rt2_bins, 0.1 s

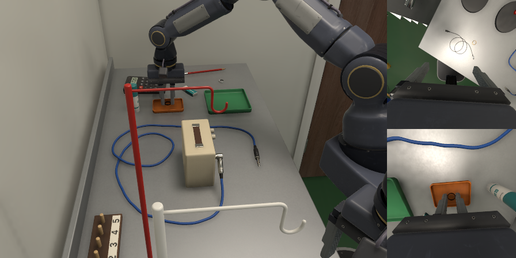R 260 -721 26, 0 0 -100, 86 -52 0, 20. L 443 44 209, 0 0 -100, 0 -100 0, 110. Base. Camera 757 104 623, -47 -65 -60, -81 59 0

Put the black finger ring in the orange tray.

0 128 128 125 128 128 128 176 128 128 128 128 128 128 0 128 128 128
